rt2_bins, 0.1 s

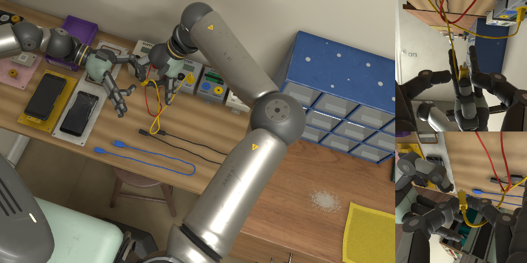R 560 -13 187, -25 45 -86, -6 -89 -45, 5, tips 0 -10 143, 23 87 141, 0 13 146, -23 84 143. L 552 8 170, -1 -95 -31, 100 0 -1, 24, tips 0 22 129, 23 -100 132, 0 -20 130, -23 -100 132. Base. Camera 76 -232 1126, 38 4 -92, 31 -95 9

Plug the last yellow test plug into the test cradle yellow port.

0 131 123 127 125 131 121 255 128 128 128 128 128 128 128 128 128 128 128 128 123 122 124 145 129 128 206 128 128 128 128 128 128 128 128 128 128 128 128 128 128 128
